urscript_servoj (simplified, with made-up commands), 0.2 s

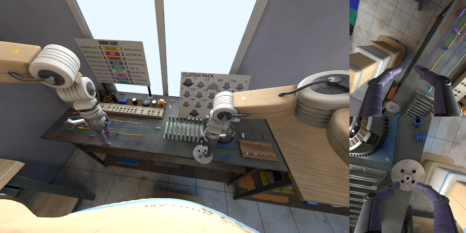R joints 92 4 -120 86 -60 3 -17, 378 -106 872, 0 0 -100, -99 -16 0, 32, tips 0 -24 146, 0 24 146. L joints 116 48 -120 124 -74 14 12, 299 322 1001, -11 0 -99, 86 50 -10, 27, tips 0 22 146, 0 -22 147. Torso joints 570. Base. Head 8 49. Camera 95 13 1436, 64 9 -76, 14 -99 0
right: servoj([1.5998, 0.0632, -2.0946, 1.4955, -1.0456, 0.0579, -0.2941])
right: rq_move(190)
right: set_thumb([0.000, -0.024, 0.146])
right: set_index([0.000, 0.024, 0.146])
left: servoj([2.0282, 0.8464, -2.0979, 2.1561, -1.2974, 0.2474, 0.2056])
left: rq_move(200)
left: set_thumb([0.000, 0.022, 0.146])
left: set_index([0.000, -0.022, 0.147])
set_torso([0.570])
set_base([0.000, 0.000, 0.0000])
set_head([0.1394, 0.8605])

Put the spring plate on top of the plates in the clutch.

right: servoj([1.5707, 0.0549, -2.1093, 1.4663, -1.0282, 0.0451, -0.3102])
left: rq_move(198)
left: set_thumb([0.000, 0.023, 0.146])
left: set_index([0.000, -0.022, 0.146])
